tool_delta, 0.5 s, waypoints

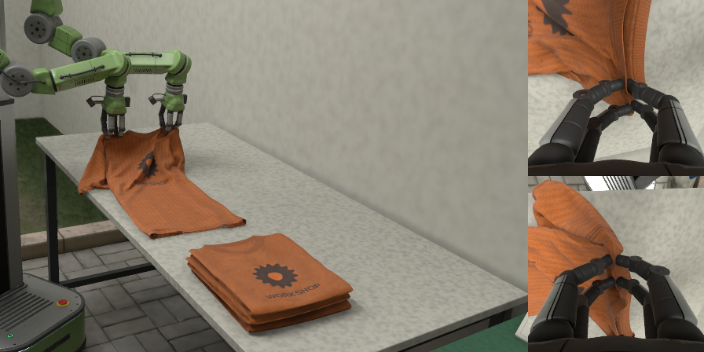R -467 636 2067, -9 98 15, -51 -17 84, 0, tips 19 -10 145, 18 6 143, -18 6 143, -18 -8 144. L -284 634 2165, -9 98 15, -50 -18 85, 0, tips 18 18 146, 18 4 144, -18 18 136, -18 30 146. Base. Camera 775, 3 34 94, 100 -8 0

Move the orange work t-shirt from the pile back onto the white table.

R497530564494499500500t500521489i500474485m500472483r500528483 L498532566495499500500t500475488i500528478m500513489r500471490 B500500500
